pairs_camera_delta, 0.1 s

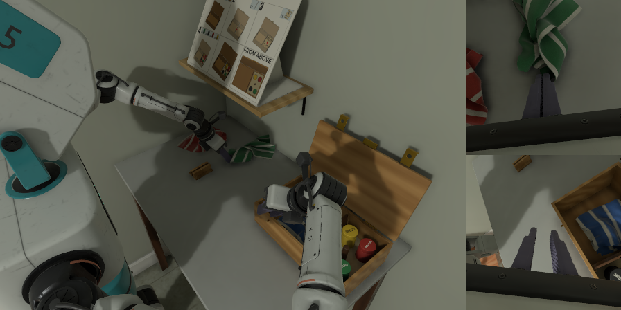R 90 145 805, -31 29 90, 94 24 25, 26. L -20 14 1233, 43 53 73, 58 47 -67, 1. Base. Camera 818, -5 -76 -64

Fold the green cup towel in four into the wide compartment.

R: position x=+0 y=+1 z=+1 rotation rx=+0.5 ry=-0.7 rz=+0.0 | L: position x=-1 y=+1 z=+0 rotation rx=+0.0 ry=-0.2 rz=+0.1 grip=-1
